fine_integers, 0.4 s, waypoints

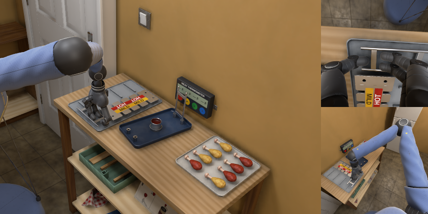R 611 -8 6, 0 1 -100, -61 79 1, 26, tips 0 -25 158, 15 23 160, -15 23 160. Base. Camera 699 -1428 1103, 11 81 -58, 99 -9 6
61146,-814,623,10057,-29752,-106,2599,0,-2509,15840,1517,2336,16001,-1517,2345,15969,0,0,0

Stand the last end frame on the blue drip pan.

61180,-858,519,10155,-29745,-65,1286,0,-1864,15827,1517,1506,15994,-1517,1611,15973,-25,26,-3
